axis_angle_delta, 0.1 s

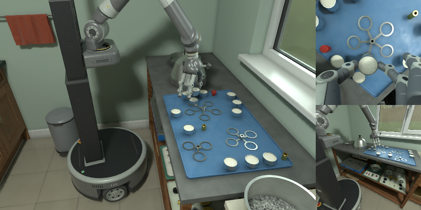R 518 -360 890, 8 -15 -99, -87 -50 0, 46, tips 0 -37 176, 30 96 175, 0 33 178, -30 96 175. Base. Camera -8 -1380 1508, 25 81 -54, 95 -30 -2

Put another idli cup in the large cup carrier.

position: 4.5 -1.2 -0.8; rotation: -0.50 -0.85 0.18 0.4; gripper: 3.2; thumb: 0.0 1.0 -0.2; index: 0.0 -0.2 0.1; middle: 0.0 -1.5 -0.4; ring: 0.0 -0.2 0.1
